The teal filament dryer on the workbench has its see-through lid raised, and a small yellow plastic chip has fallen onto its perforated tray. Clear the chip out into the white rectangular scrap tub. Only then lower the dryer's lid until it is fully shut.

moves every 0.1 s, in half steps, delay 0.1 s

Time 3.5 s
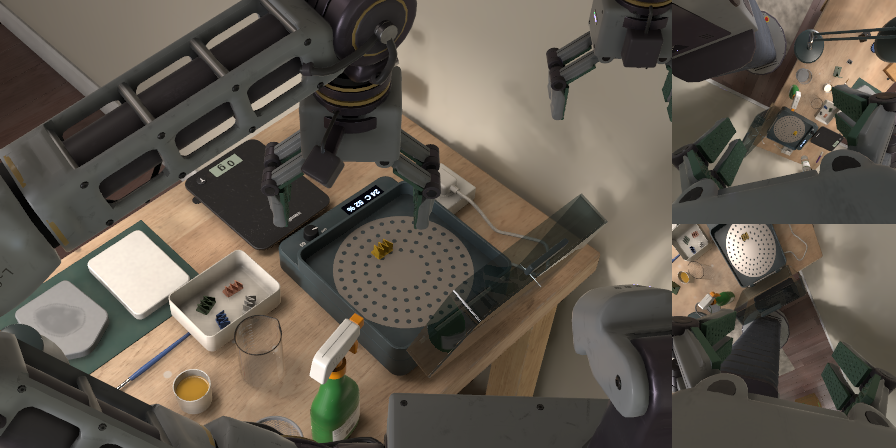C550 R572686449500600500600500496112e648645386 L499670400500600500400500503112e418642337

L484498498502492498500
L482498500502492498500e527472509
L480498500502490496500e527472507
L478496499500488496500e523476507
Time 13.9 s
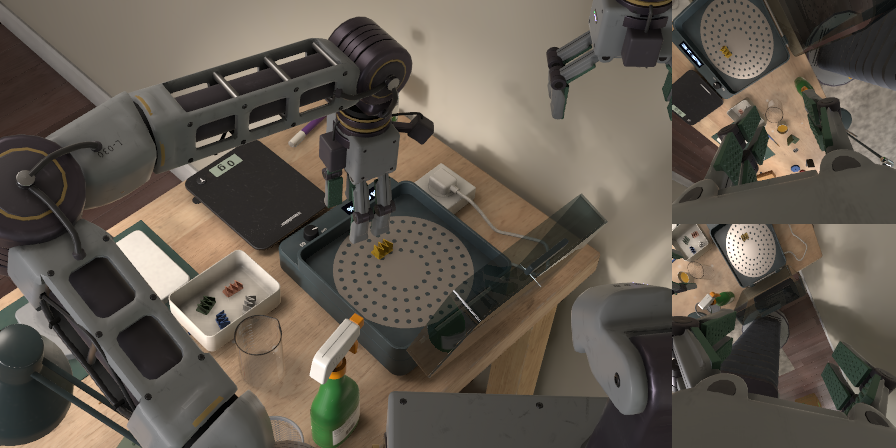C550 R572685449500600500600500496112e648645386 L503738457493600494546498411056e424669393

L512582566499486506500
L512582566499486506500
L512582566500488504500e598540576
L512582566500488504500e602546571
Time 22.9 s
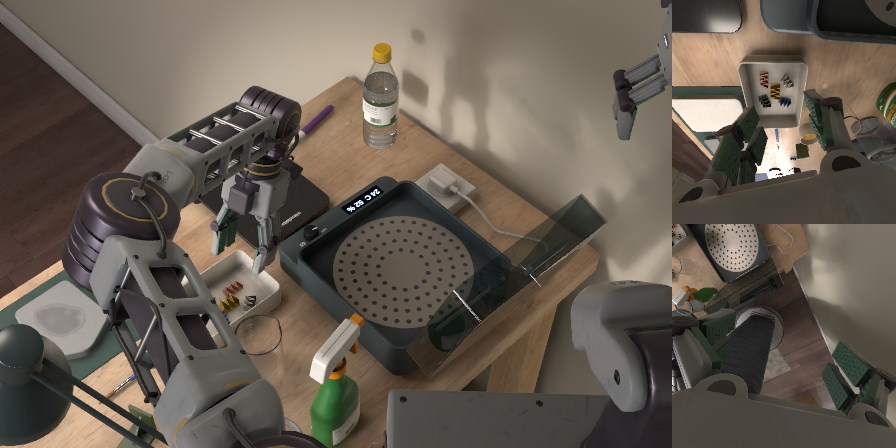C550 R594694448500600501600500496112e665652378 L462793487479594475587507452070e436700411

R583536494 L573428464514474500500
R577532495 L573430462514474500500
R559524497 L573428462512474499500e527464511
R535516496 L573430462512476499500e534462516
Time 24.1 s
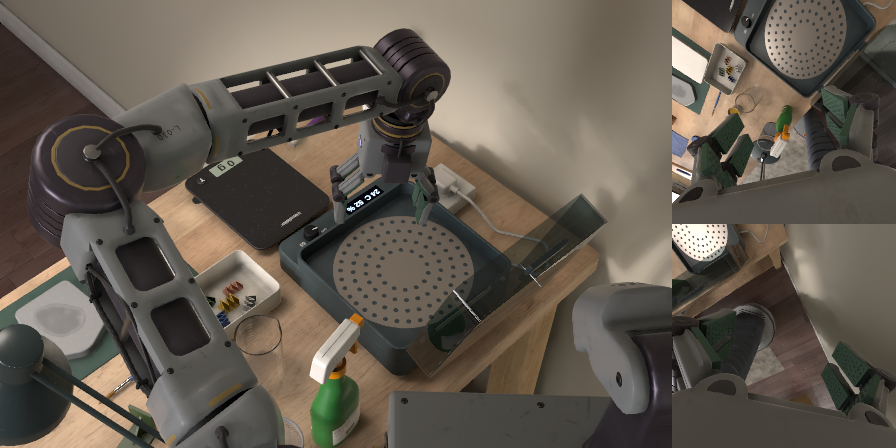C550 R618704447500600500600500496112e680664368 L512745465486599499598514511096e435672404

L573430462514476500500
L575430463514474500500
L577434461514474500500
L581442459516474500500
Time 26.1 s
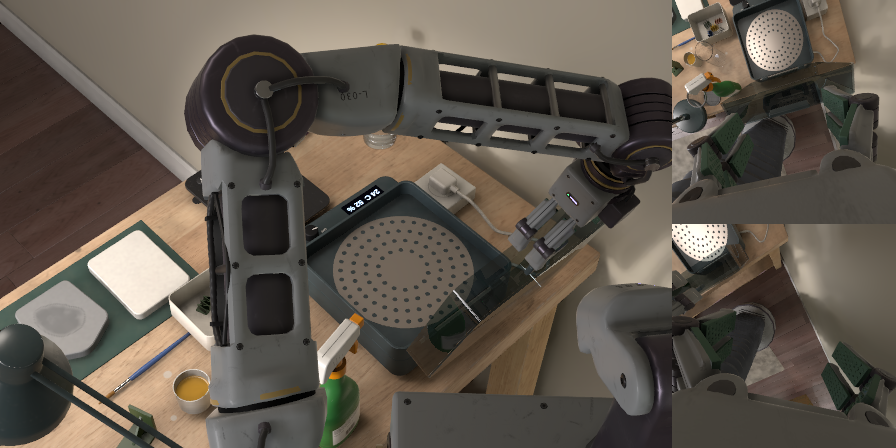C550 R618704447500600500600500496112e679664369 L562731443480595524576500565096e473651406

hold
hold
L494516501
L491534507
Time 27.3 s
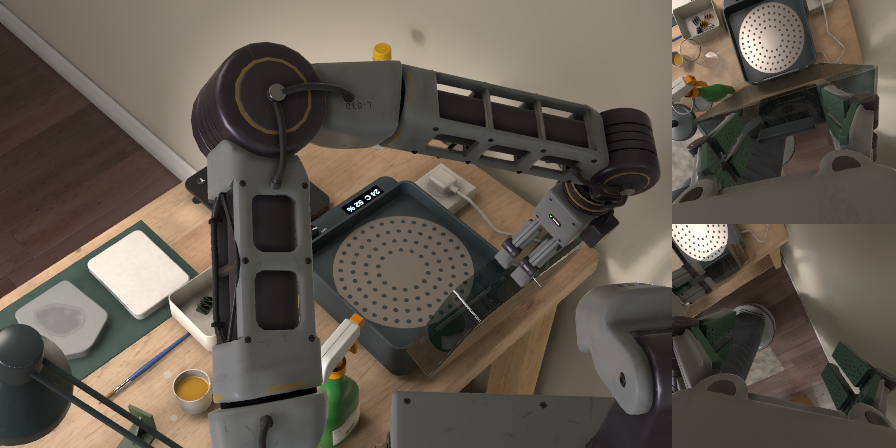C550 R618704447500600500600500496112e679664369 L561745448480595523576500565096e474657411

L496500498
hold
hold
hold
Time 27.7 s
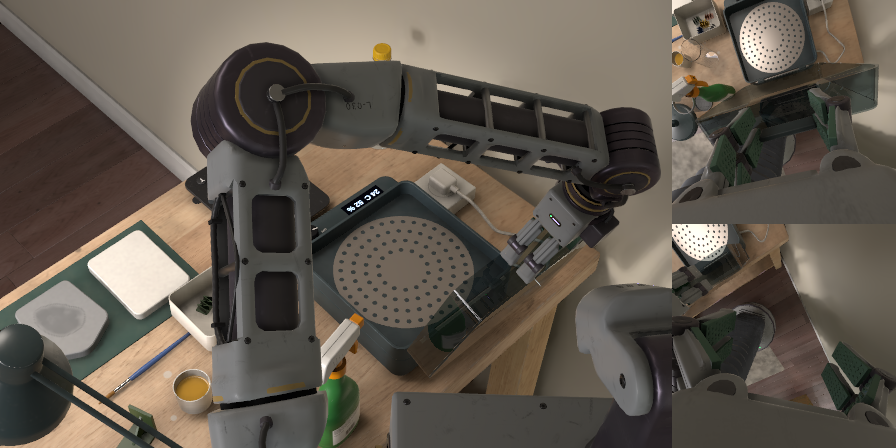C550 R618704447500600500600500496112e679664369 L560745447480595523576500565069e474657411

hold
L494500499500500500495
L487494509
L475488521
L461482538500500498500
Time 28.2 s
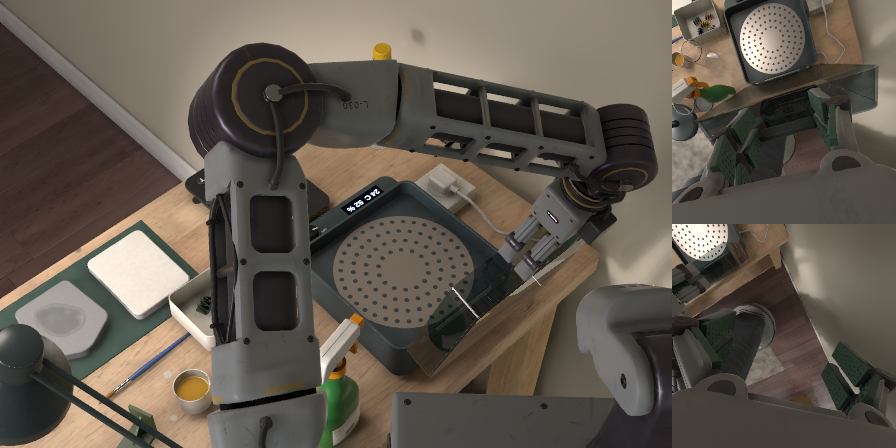C550 R618704447500600500600500496112e679664369 L559744449480595523576500565070e473657410

L450478550498500498500
L438480563
L431482572498498500500e497520512
L427490576496498500500e502522514
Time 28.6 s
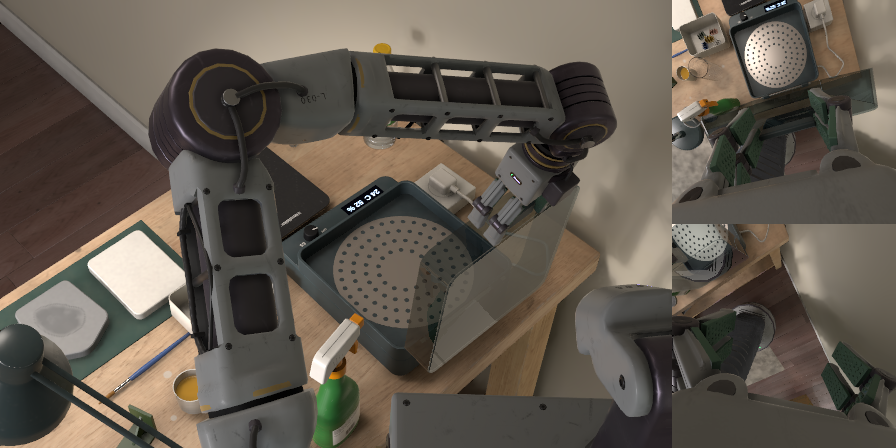C550 R618704447500600500600500496112e679664369 L549739461483596522577499564070e465658410

L427498576496498500506
L427508576498498500505
L429516572
L429526574502500500500
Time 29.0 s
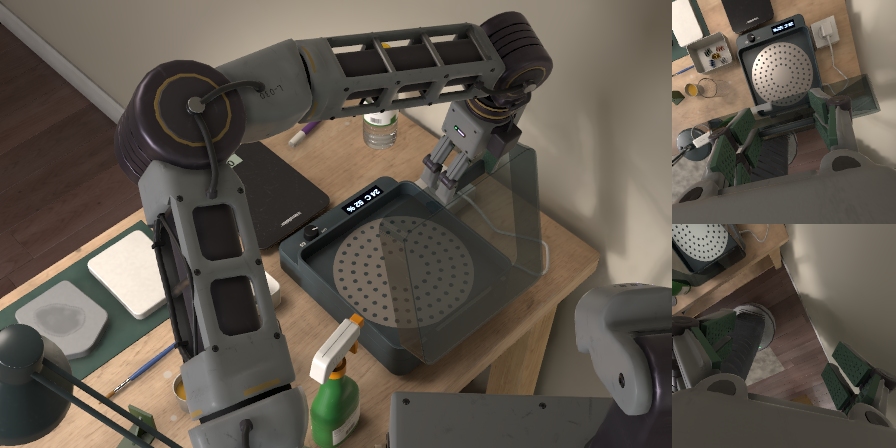C550 R618704447500600500600500496112e680664369 L535739477485597518576500565070e456662409

L429534572500498500500
L431544570500498500500
L434550567500498500500
L439558559
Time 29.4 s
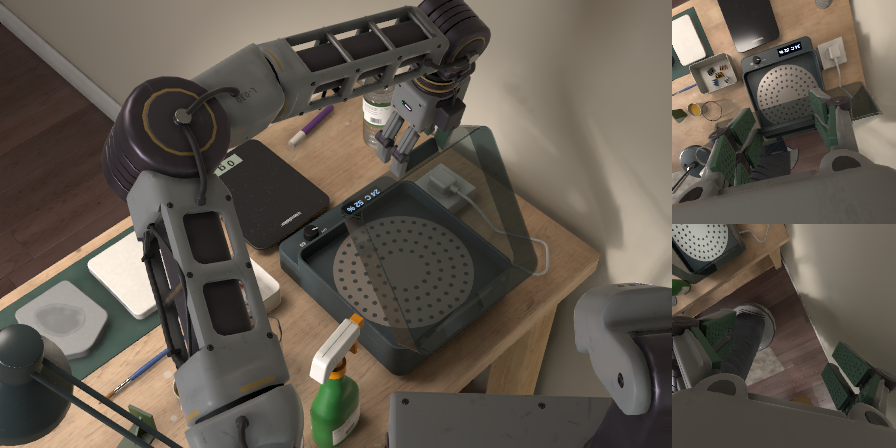C550 R618704447500600500600500496112e680664369 L521745493486598516576500565070e452669412

L441564555500498500500
L443572552498498500500
L446576548498498500500
L453580543
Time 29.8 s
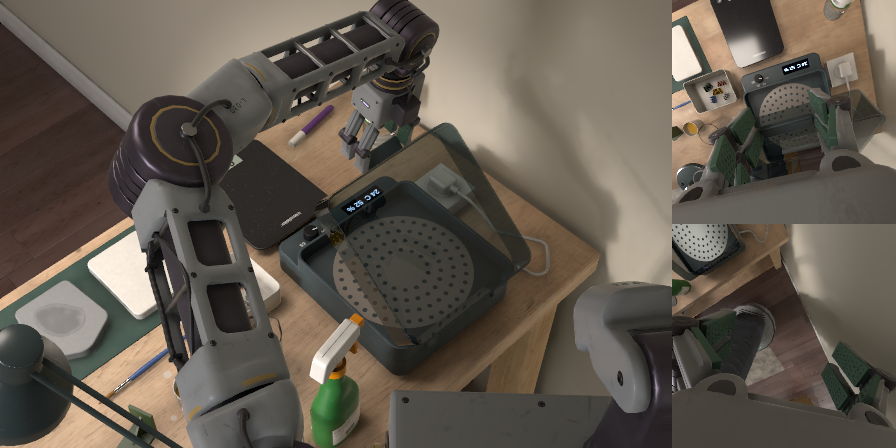C550 R618704447500600500600500496112e680664368 L509758507488598514576500565070e452678415

L456580535500500500500
L462578528498500500500
L467574522
L472568515498500504500
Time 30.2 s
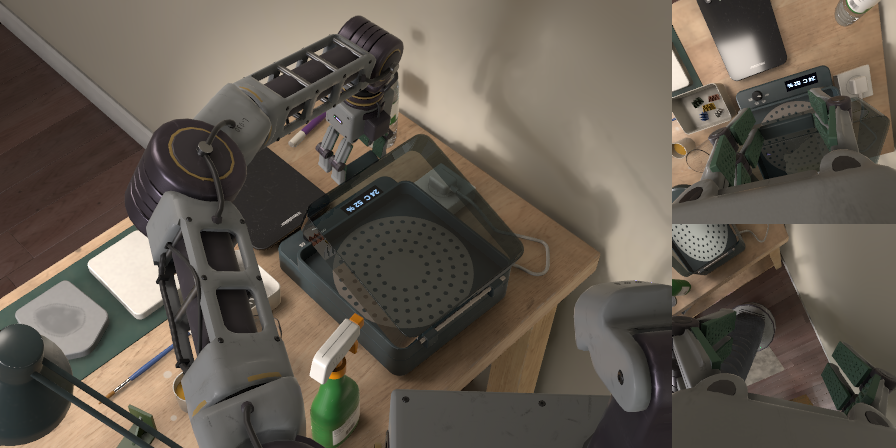C550 R618704447500600500600500496112e680664368 L501775515491599513576499565070e454689418

L475562511
L479558508498500502500
L481550504
L484544502
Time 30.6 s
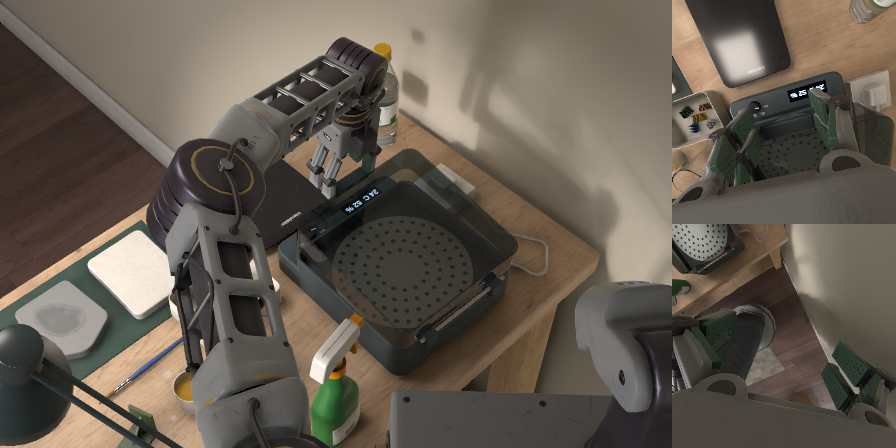C550 R618704447500600500600500496112e680664368 L498787519492599511576499565070e458699421

L486536500
L488528497
L491520495500502504500
L491512495500502504500
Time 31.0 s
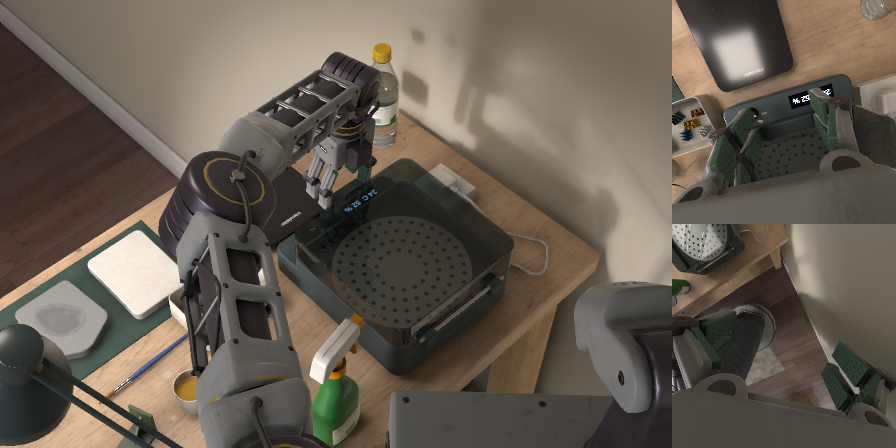C550 R618704447500600500600500496112e680664368 L496794520492599510576499566070e460704421

hold
hold
hold
L493508493500502504522
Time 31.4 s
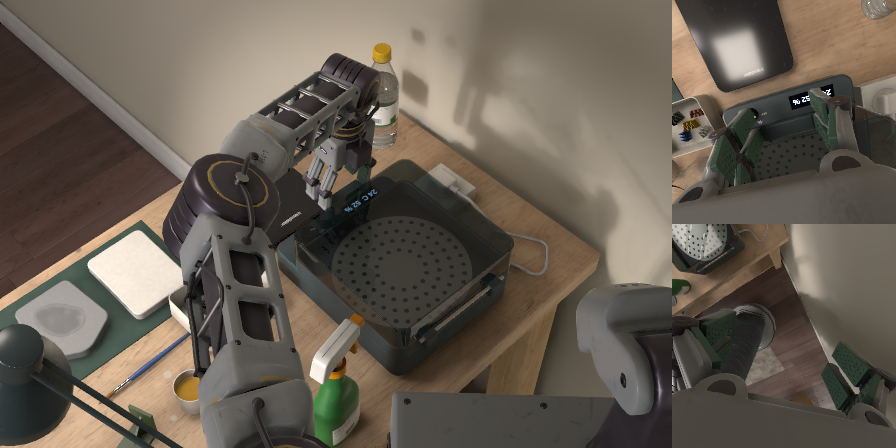C550 R618704447500600500600500496112e680664368 L496794520492599510576499565070e461705422

hold
hold
hold
L499494492
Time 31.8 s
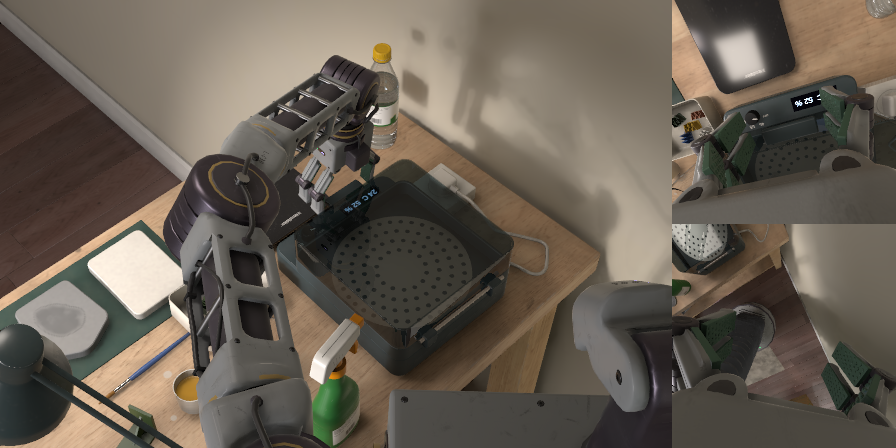C550 R618704447500600500600500496112e680664369 L496796520491599510576501565092e461705422

L499478492
L499460490502500500500
L502436480
L501420472e522462505
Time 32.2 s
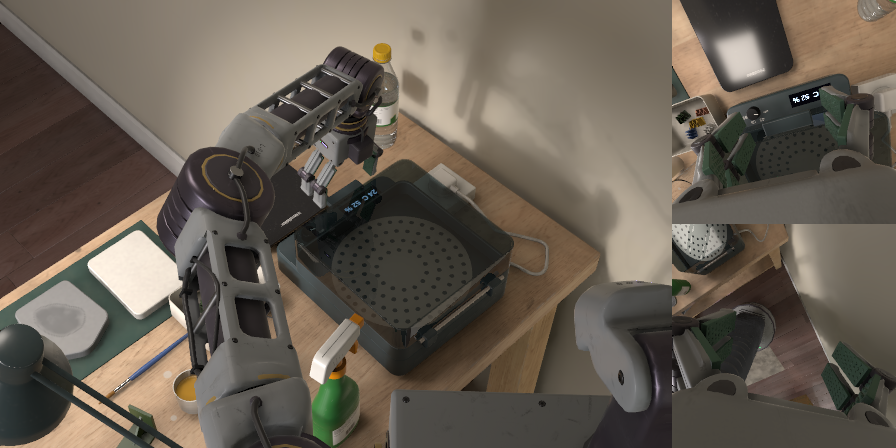C550 R618704447500600500600500496112e680664368 L497790519491599511576500565092e460702421

L502412464
L503418458
L501436462
L497458471
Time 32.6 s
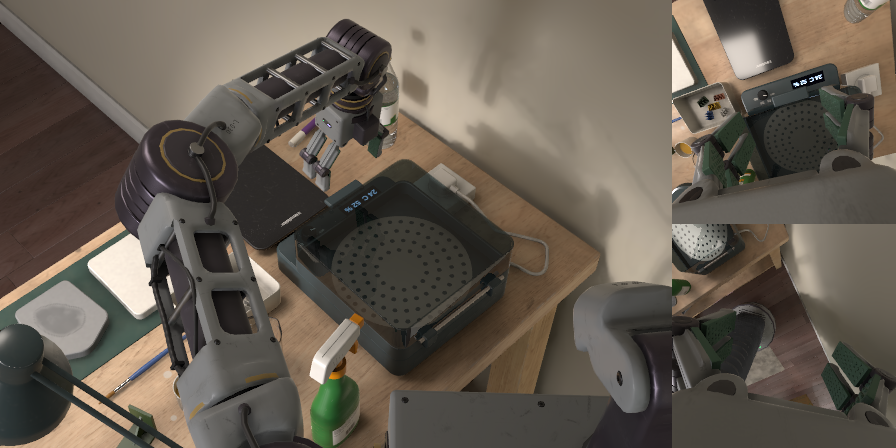C550 R618704447500600500600500496112e680664368 L498772512491599511576500565092e451689418

L496480483
hold
hold
hold
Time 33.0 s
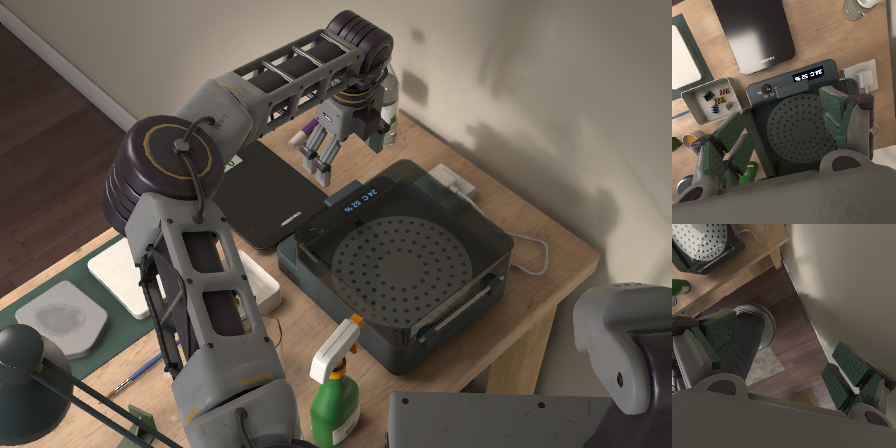C550 R618704447500600500600500496112e680664368 L498768510491599511576500565092e449685416

hold
hold
L495498493
hold
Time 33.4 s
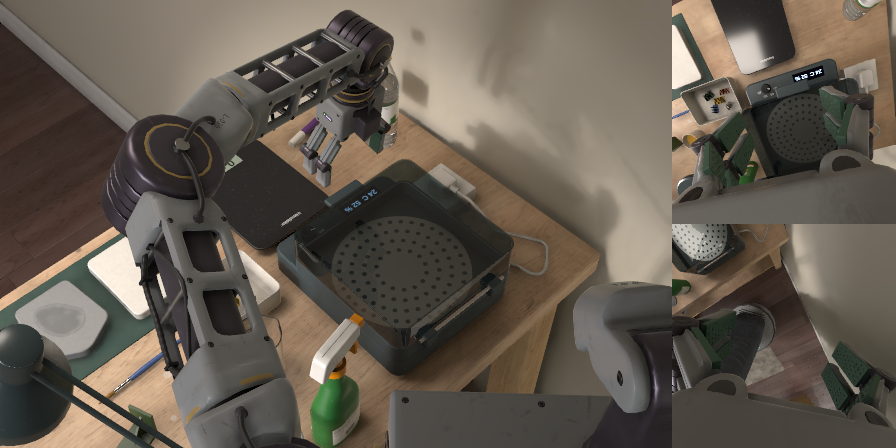C550 R618704447500600500600500496112e680664368 L498768510491599511576500565092e449685416

hold
hold
hold
L497500496
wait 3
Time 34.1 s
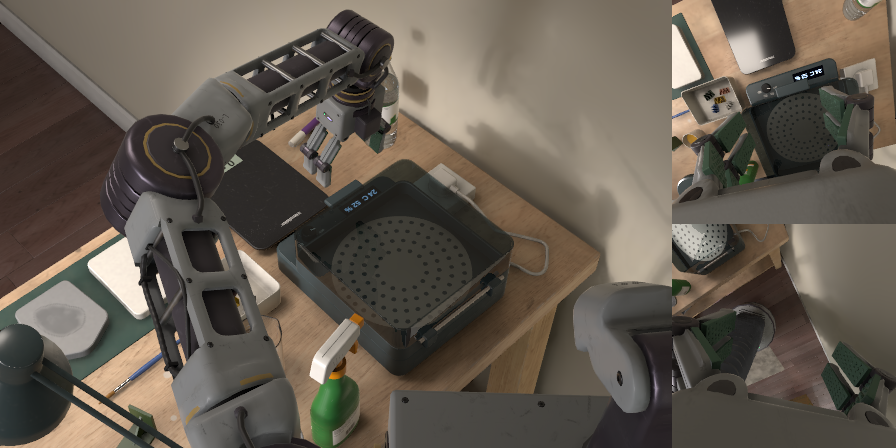C550 R618704447500600500600500496112e680664368 L498768510491599511576500565092e449685416

hold
hold
hold
hold
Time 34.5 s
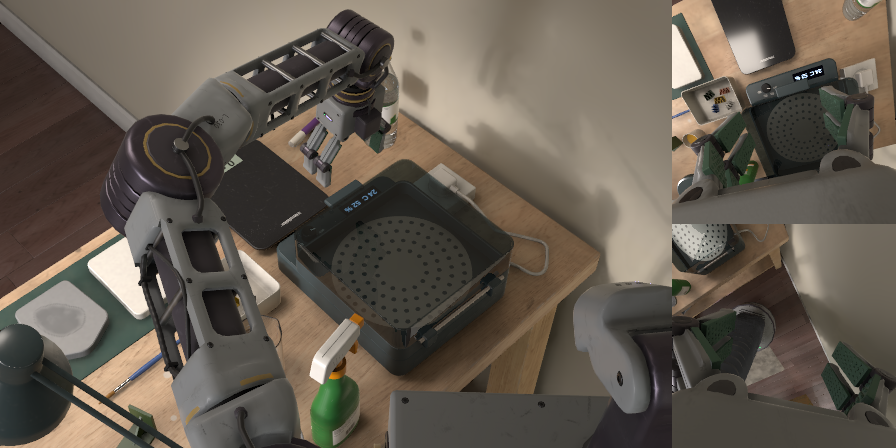C550 R618704447500600500600500496112e680664368 L498767510491599511576500565092e449685416

hold
hold
hold
hold
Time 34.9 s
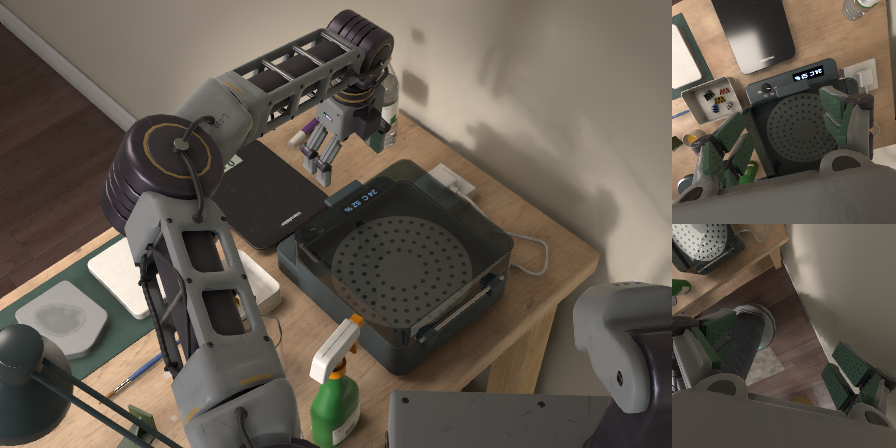C550 R618704447500600500600500496112e680664368 L498767510491599511576500565092e449685416

done
